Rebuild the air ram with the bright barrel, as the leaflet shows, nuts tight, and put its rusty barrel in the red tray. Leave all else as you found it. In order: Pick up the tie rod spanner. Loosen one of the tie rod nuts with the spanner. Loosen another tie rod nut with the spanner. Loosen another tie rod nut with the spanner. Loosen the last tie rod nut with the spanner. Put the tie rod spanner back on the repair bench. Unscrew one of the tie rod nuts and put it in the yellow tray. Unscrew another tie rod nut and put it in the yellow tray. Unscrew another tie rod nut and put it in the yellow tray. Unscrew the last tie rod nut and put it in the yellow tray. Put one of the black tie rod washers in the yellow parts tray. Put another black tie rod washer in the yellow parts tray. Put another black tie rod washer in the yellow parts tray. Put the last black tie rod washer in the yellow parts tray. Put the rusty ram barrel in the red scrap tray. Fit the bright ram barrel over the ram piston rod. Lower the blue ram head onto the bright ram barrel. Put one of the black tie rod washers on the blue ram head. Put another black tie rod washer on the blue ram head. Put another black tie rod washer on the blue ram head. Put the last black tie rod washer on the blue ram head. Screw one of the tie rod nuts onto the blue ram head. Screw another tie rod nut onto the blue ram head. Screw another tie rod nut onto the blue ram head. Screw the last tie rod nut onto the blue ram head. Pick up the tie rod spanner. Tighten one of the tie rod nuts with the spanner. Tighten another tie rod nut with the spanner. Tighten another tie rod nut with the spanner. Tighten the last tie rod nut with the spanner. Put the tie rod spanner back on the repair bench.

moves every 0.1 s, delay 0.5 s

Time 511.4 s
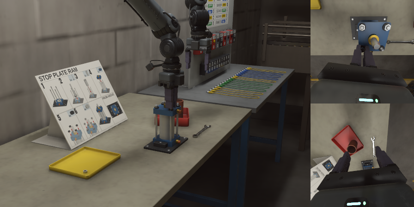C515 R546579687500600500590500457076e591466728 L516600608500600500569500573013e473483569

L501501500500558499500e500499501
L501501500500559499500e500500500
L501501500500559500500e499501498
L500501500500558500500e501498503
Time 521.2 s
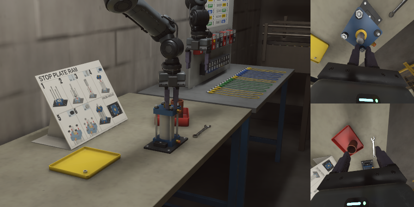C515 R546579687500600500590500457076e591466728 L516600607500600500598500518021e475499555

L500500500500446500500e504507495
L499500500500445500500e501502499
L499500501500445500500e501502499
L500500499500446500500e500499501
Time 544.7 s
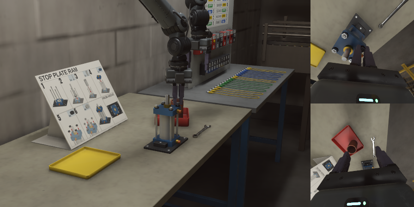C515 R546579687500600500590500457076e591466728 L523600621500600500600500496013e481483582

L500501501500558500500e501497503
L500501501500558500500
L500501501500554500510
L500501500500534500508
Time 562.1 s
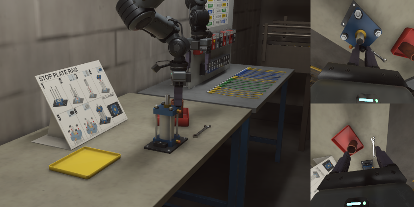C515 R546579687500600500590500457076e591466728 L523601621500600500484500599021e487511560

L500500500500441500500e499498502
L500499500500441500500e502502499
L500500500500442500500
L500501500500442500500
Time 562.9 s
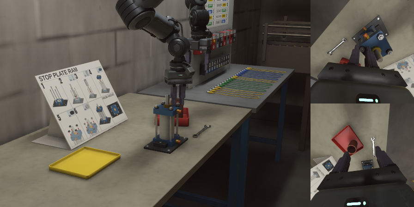C515 R546579687500600500590500457076e591466728 L523601621500600500407500463021e487512560

hold
hold
L500500500500504500496
L500500500500524500500
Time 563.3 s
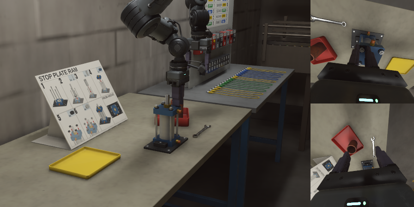C515 R546579687500600500590500457076e591466728 L523601621500600500456500410021e491517557

L500500500500545500500e487483511
L500500500500554500500e483475516
L500500500500556500500
L500500499500556500500
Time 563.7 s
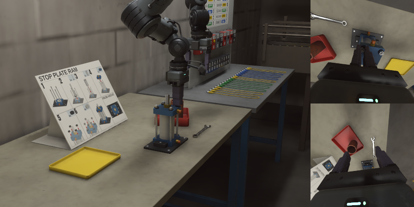C515 R546579687500600500590500457076e591466728 L523601621500600500457500410013e491517557

L500500499500556500500e491482514
L500500499500556500500
L500500499500556501500
L500500499500556501500
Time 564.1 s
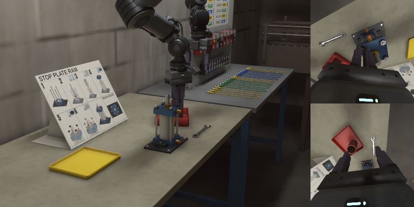C515 R546579687500600500590500457076e591466728 L523601621500600500410500457013e487510561

L500500500499556500500
L500500500499556500500
L500500500500556500500
L500500500500557500500
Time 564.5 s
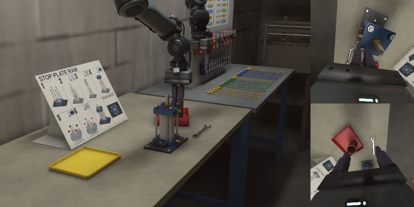C515 R546579687500600500590500457076e591466728 L523601621500600500408500540013e482503566

L500500500500556500500
L499500500500556500500
L499500500500556500500e501491507
L499500500501556500500e499499499
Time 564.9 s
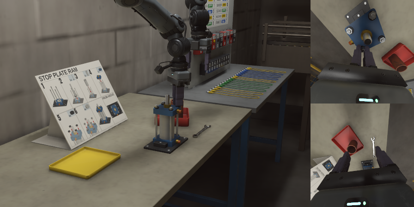C515 R546579687500600500590500457076e591466728 L523601621500600500471500596013e481495572

L500500500501556500500e500499501
L500500500500556500500e500499501
L500500500500556500500e500500500
L500500500500556500500e500500500
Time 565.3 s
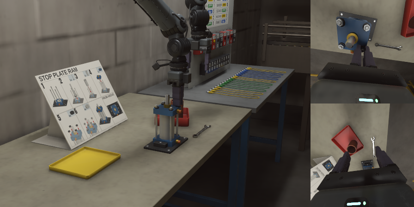C515 R546579687500600500590500457076e591466728 L523601621500600499554500584013e481487579

L500500500500556500500e500501499
L500500500500557500500e500502499
L500500500500557500500e500499501
L500500500500556500500e500498501
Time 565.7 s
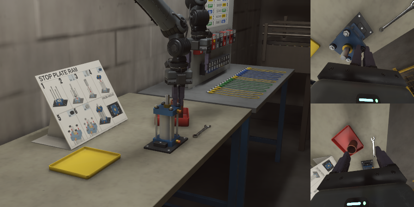C515 R546579687500600500590500457076e591466728 L523601621500600500599500514013e481487579

L500500500500556500500e500500499
L500500500500556500500e501494505
L500500500500555500500
L500500500499548500500
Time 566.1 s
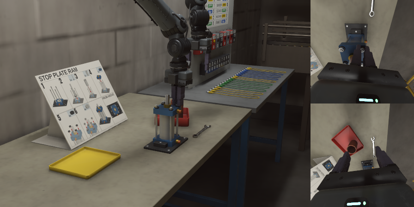C515 R546579687500600500590500457076e591466728 L523601621500600500574500433013e481487579

L500500500499540500500
L501500500500535500510e512475524
L500500500500522500508e513476523
L500500500500508500500
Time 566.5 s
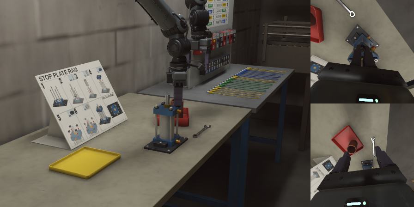C515 R546579687500600500590500457076e591466728 L523601621500600500498500400013e481485580

hold
hold
L500499500
hold
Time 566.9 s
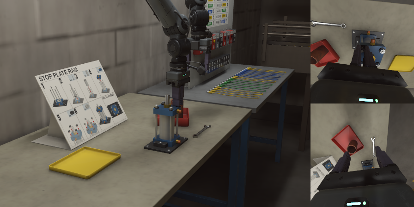C515 R546579687500600500590500457076e591466728 L523601621500600500443500418013e484476589

hold
hold
hold
R500490500 L500493500500487500500e492506490
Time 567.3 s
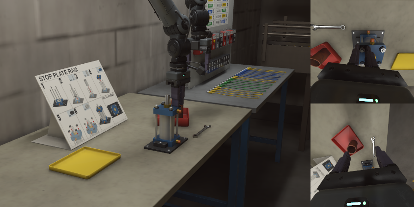C515 R546579687500600500590500457076e591466728 L523601621500600500441500419021e486474591

R500482499500500500460 L500487500500475500500e487507484
R500489496500500500460 L499485500500477500500e490502488
R501504491500500500460 L500485500500485500500
R503523483 L499478499500491500500
R503537476500500500465 L497472496500494500500
R503545471 L493477488500488500500
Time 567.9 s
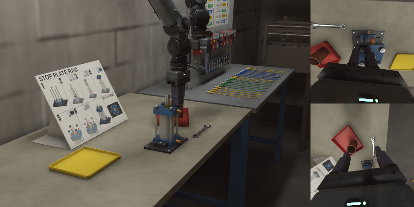C515 R546577687500600500590500457076e592465728 L523600621500600500448500415021e484474589

R503549468 L488487478499478500500
R504550467e469536482 L481493467499466500500
R504550468e474538479 L474495458500456500500
R503549469e487544477 L471496453500452500500
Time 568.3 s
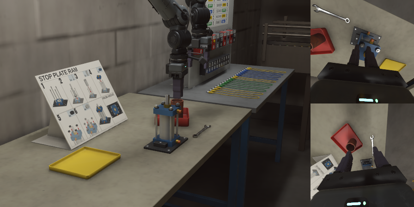C515 R547578683500600500590500457054e589467728 L523592621500600500471500404021e480472585

R504547469e492544475 L472496451500450500500
R503537476e492532478 L472496451500449500500
R501525484e493520484 L471496452500449500500
R501512492 L470496453500449501500
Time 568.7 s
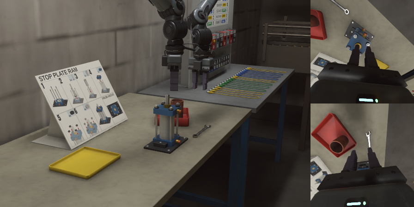C515 R548600670500600500590500457034e575482722 L517584612500600500505500400021e472469575

L471496452500450500500
R500500501 L472496452500450500500e509500424
L471496452500450500500e517501425
L473496453500451500500e524502429
